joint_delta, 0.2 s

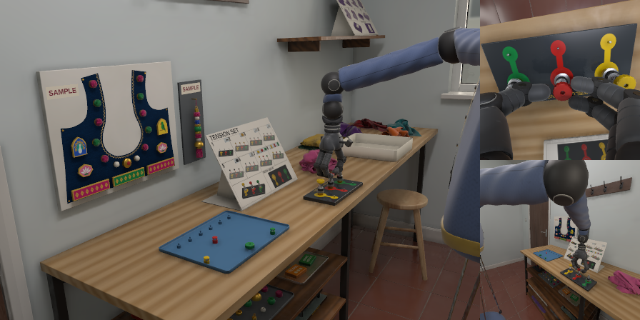R joints 96 63 -112 94 -73 1 40, 728 -553 67, 0 0 -100, 15 99 0, 26, tips 0 -25 158, 15 24 160, -15 24 160. Torso joints 735. Camera 3 915 581, 61 -75 -26, -78 -62 -4

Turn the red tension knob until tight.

R525495465503513508272501t500501500i500500500m500499500 T498
